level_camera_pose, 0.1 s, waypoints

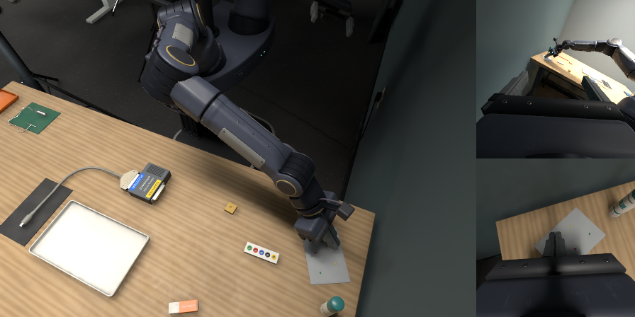R 210 671 221, 48 80 -35, -59 0 -81, 1. L 277 497 835, -17 7 -98, -94 -33 14, 110. Camera 695, -2 82 57, 100 2 0
R552668305548580465441500419001 L569624459483507402406467514110

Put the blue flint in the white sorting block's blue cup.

R547666305548580463439500421000
